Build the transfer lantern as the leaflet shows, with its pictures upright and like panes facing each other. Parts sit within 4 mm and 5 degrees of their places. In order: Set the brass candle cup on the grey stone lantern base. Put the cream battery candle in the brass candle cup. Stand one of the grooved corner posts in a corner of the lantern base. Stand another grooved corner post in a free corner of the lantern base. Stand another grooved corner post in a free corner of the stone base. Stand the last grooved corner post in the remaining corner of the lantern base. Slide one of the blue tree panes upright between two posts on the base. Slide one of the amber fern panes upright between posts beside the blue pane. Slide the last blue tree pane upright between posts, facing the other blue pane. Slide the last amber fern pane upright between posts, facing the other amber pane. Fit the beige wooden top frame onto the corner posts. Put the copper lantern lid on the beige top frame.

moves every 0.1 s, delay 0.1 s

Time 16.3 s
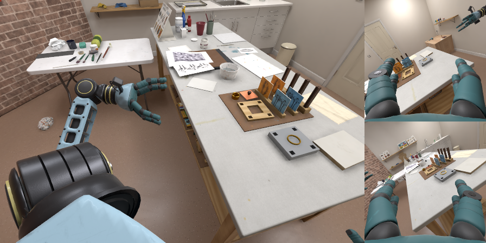C545 R596596265502516599590543491112t519434631i519566631m481566631r481434631e552613154 L482584356599510493489540409112t519566631i519434631m481434631r481566631e422609290 E545545

B503544425
B502541429
B502538434
B502535439
B502533445
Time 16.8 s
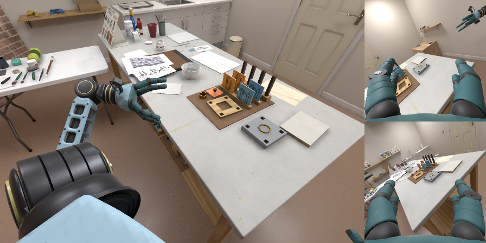C545 R596596265502516599590543491112t519434631i519566631m481566631r481434631e552613153 L483584356599510493489540409112t519566631i519434631m481434631r481566631e422609290 E545545

B501529450
B501525457
B501521463
B500517471
B500513477
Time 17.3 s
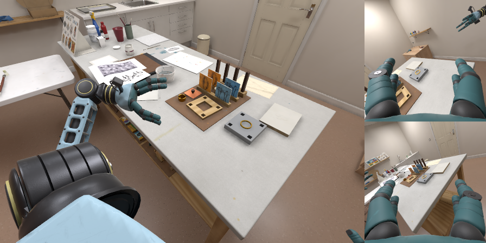C545 R596596265502516599590543491112t519434631i519566631m481566631r481434631e552613153 L483584356599510493489540409112t519566631i519434631m481434631r481566631e422609290 E545545

B500509485
B500505492
hold
hold
hold
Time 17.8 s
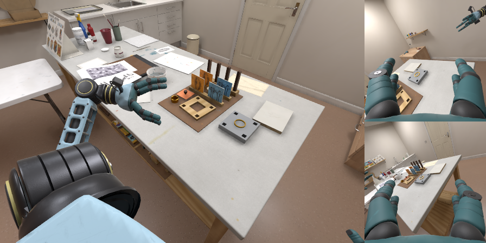C545 R596596265502516599590543491112t519434631i519566631m481566631r481434631e552613153 L483584356599510493489540409112t519566631i519434631m481434631r481566631e422609290 E545545

B500502498
B498508492
B497516483
B495524474
B494531466
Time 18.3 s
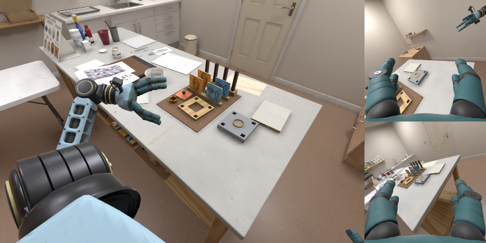C545 R596597266502516599590543491112t519434631i519566631m481566631r481434631e550613154 L482584356599510493489541409112t519566631i519434631m481434631r481566631e421609291 E545545

B493538459
B492545452
B491551445
B491556439
B491561434
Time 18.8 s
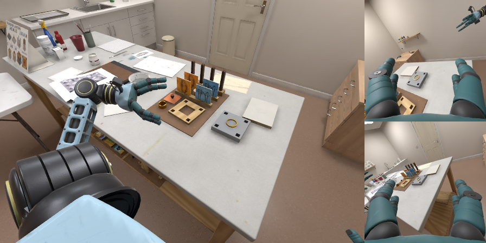C545 R596596266502516599590543491112t519434631i519566631m481566631r481434631e551613154 L482584356599510493489541409112t519566631i519434631m481434631r481566631e421609290 E545545

B490565431
B489567428
B489568426
B490569426
B490569426
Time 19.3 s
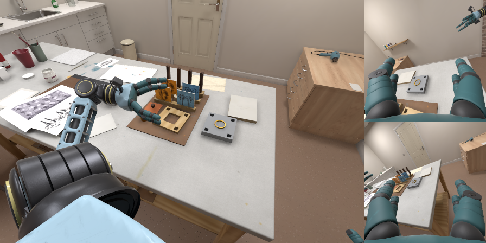C545 R596596265502516599590543491112t519434631i519566631m481566631r481434631e552613154 L482584356599510493489541409112t519566631i519434631m481434631r481566631e422609290 E545545

B490568427
B490566430
B490562434
B490558438
B491553443
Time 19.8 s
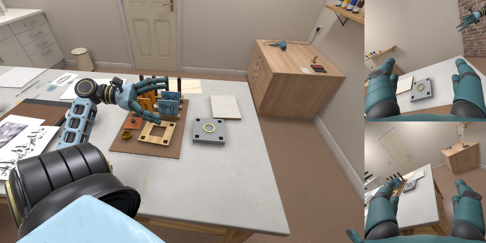C545 R596596265502516599590543491112t519434631i519566631m481566631r481434631e552613154 L483584356599510493489540409112t519566631i519434631m481434631r481566631e423609290 E545545

B492547449
B493540456
B494534463
B495526471
B496518480
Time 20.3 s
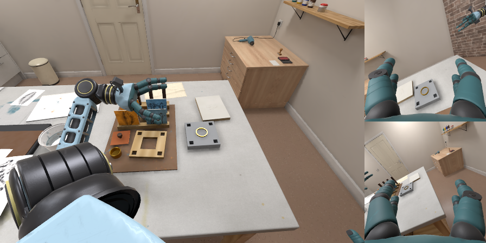C545 R596596265502516599590543491112t519434631i519566631m481566631r481434631e552613153 L483584355599510493489540409112t519566631i519434631m481434631r481566631e423609290 E545545

B498510489
hold
hold
hold
hold
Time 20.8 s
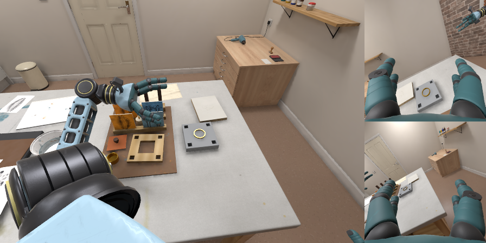C545 R596596265502516599590543491112t519434631i519566631m481566631r481434631e552613153 L483584355599510493489540409112t519566631i519434631m481434631r481566631e422609290 E545545

hold
hold
hold
hold
L497499498500497503500t500495500i500505500m500505500r500495500
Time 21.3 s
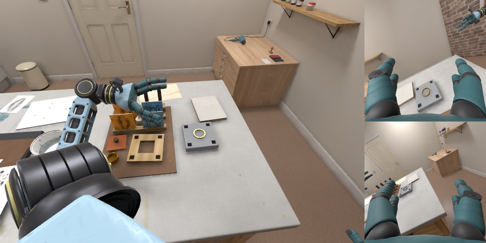C545 R596596265502516599590543491112t519434631i519566631m481566631r481434631e552613154 L482584356599510493490540409112t519566631i519434631m481434631r481566631e422609290 E545545

L491500497499494506500t500488500i500512500m500512500r500488500
L481506495497488513500t500488500i500512500m500512500r500488500
L471513493495481519500t500489500i500511500m500511500r500489500
L460526490492473528500t500489500i500511500m500511500r500489500
L452538488488467534500t500489500i500511500m500511500r500489500
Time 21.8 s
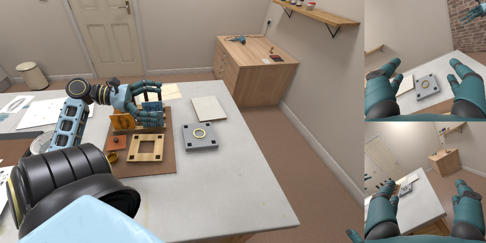C545 R596596265502516599590543491112t519434631i519566631m481566631r481434631e551613153 L478586355598521503495537407092t519553631i519446631m481446631r481554631e419608285 E545545

L446549487483463537500t500489500i500511500m500511500r500489500
L442556487479461538500t500489500i500511500m500511500r500489500
L441560488475460537500t500490500i500511500m500511500r500489500e488481460
L440562489472459536500t500495500i500505500m500505500r500495500e491484476
L441564491470459533500t500496500i500505500m500505500r500495500e497495493
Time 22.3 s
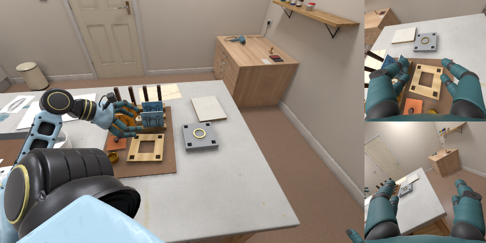C545 R596596266502516599590543491112t519434631i519566631m481566631r481434631e552613154 L456606352565567534528520406060t519537631i519461631m481461631r481539631e411601264 E545545

L443564492468460530500e496497507
L450560493470464524500t500491498i500513498m500513498r500487498
L458553494473470519500t500496499i500505499m500505499r500495499
L469540496479478514500t500501500i500501500m500501500r500499500
L479528497485485509500
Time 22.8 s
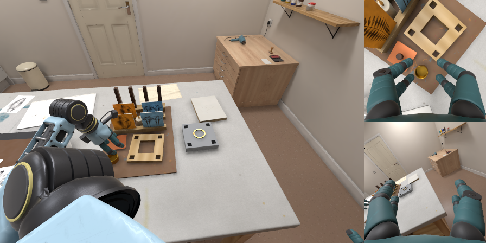C545 R596596265502516599590543491112t519434631i519566631m481566631r481434631e551613154 L433631348518596521569503427042t519529630i519471631m481471631r481529631e409599264 E545545

L489516498
L495508498496496503500i500498500m500498500r500502500
hold
hold
hold
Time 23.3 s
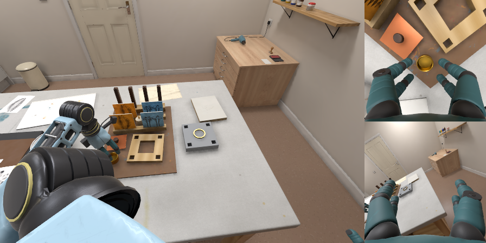C545 R596596265502516599590543491112t519434631i519566631m481566631r481434631e552613154 L427639347508599510578500437049t519533631i519468631m481468631r481532631e408598268 E545545

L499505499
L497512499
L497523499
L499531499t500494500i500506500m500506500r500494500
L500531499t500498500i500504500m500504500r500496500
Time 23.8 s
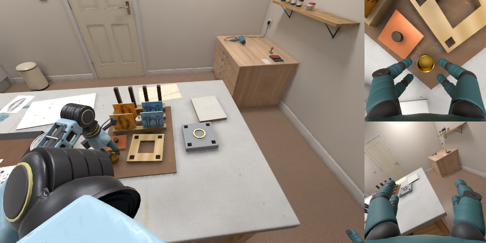C545 R596596265502516599590543491112t519434631i519566631m481566631r481434631e551613154 L427642347507599510578500437050t519533631i519467631m481467631r481533631e409599267 E545545

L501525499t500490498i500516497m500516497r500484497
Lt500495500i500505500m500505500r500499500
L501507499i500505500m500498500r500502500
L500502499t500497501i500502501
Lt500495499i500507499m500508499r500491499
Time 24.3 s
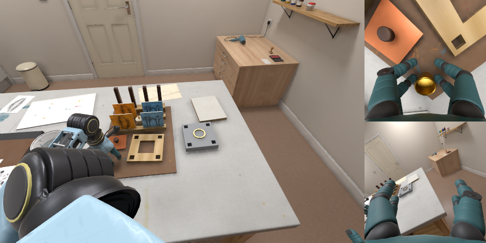C545 R596596265502516599590543491112t519434631i519566631m481566631r481434631e551613154 L427651347507599510578500437032t519525631i519477630m481474631r481527631e410600266 E545545

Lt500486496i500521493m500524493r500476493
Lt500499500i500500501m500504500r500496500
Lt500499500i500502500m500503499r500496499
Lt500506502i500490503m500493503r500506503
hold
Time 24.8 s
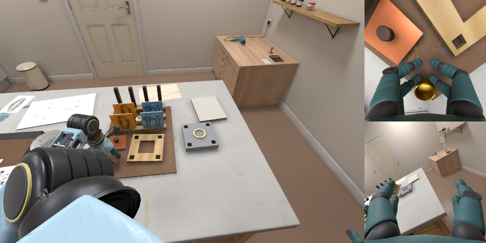C545 R596596265502516599590543491112t519434631i519566631m481566631r481434631e551613154 L427651347507599510578500437017t519518630i519485630m481482629r481518629e410600266 E545545

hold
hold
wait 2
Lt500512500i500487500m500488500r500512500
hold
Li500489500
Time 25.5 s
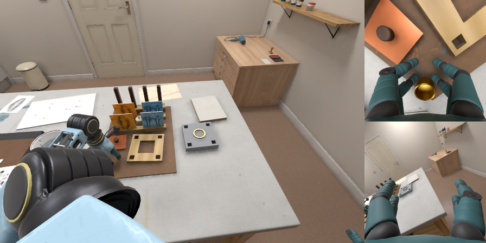C545 R596596265502516599590543491112t519434631i519566631m481566631r481434631e551613154 L427651347507599510578500437029t519523631i519478631m481477631r481523631e410600266 E545545

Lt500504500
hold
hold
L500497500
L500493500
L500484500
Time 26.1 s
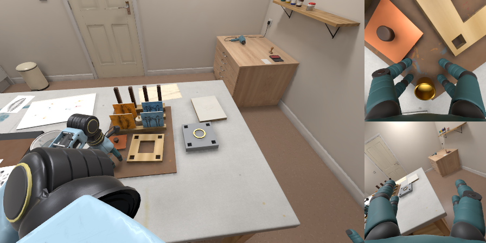C545 R596596265502516599590543491112t519434631i519566631m481566631r481434631e551613154 L427651347507599510578500437050t519533631i519467631m481467631r481533631e410600266 E545545

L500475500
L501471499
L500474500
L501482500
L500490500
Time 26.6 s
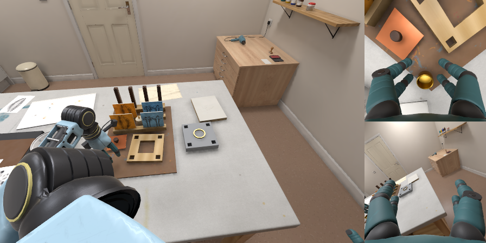C545 R596596265502516599590543491112t519434631i519566631m481566631r481434631e551613154 L427642347507599510578501437050t519533631i519467631m481467631r481533631e409599267 E545545

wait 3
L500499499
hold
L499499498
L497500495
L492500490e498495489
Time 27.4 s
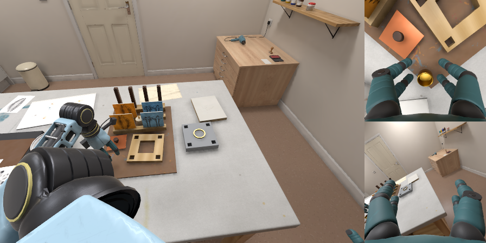C545 R596596265502516599590543491112t519434631i519566631m481566631r481434631e551613154 L427640347507599510578500437050t519533631i519467631m481467631r481533631e409599268 E545545

L486500482
L482504478
L481509477
L485517482
L491525488e513511487
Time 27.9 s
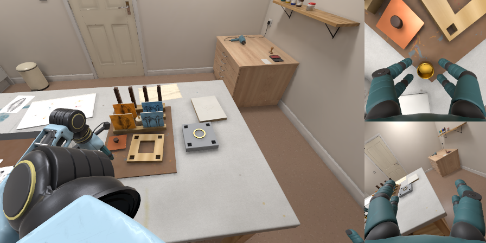C545 R596596265502516599590543491112t519434631i519566631m481566631r481434631e551613154 L421641341508599510578500437050t519533631i519467631m481467631r481533631e409597260 E545545

L496527494499500500500t500488500i500512500m500512500r500488500e515515493
L499523498t500496499i500505499m500506499r500494499e513514497
L500515499t500489497i500518496m500518496r500482496
Lt500495500i500505500m500505500r500495500
Lt500500501m500503501r500497501
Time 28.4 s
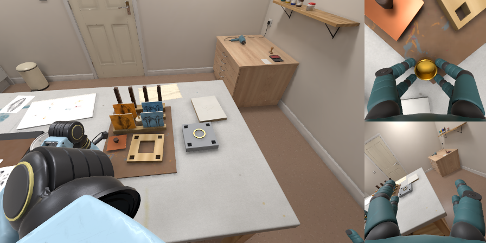C545 R596596265502516599590543491112t519434631i519566631m481566631r481434631e551613154 L419650338508599509578500437035t519526630i519475630m481475630r481525630e413601257 E545545

L500501500t500496500i500508499m500507499r500492499
Lt500487496i500523492m500522492r500478492
Lt500482493i500529487m500527487r500472487
Li500527488m500525488
Lt500485495i500524490m500523490r500476489
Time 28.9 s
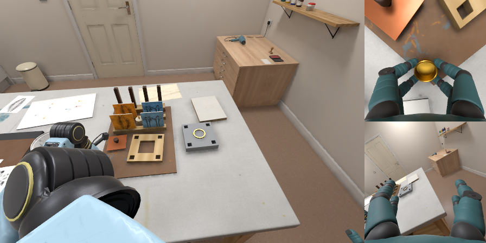C545 R596596265502516599590543491112t519434631i519566631m481566631r481434631e551613154 L419651338508599509578500437027t519522630i519479630m481481630r481520630e413601257 E545545

Lt499486495i500523490m500521491r500477490
Lt499487495
L501499500
L501493500
L503485501
